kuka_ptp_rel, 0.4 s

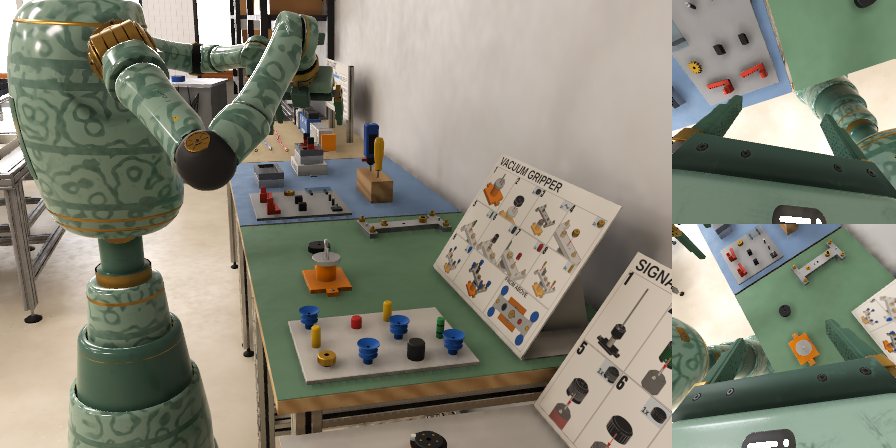R joints 26 58 1 130 128 -108 -159, 381 -252 362, 31 57 -76, 87 -49 0, 110. L joints 79 47 -78 120 -138 119 -10, 386 187 253, -1 1 -100, -66 -75 0, 110. Torso joints 445. Base. Camera -18 -1444 555, 34 89 -32, 93 -36 0

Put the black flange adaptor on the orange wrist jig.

R: PTP_REL {A1 -0.16, A2 0.01, A3 0.16, A4 -0.05, A5 0.05, A6 0.00, A7 -0.12}
L: PTP_REL {A1 0.04, A2 -0.10, A3 -0.03, A4 -0.02, A5 -0.03, A6 0.05, A7 0.05}
SET_base({forward 14.7, left -4.9, turn_left -12.03})
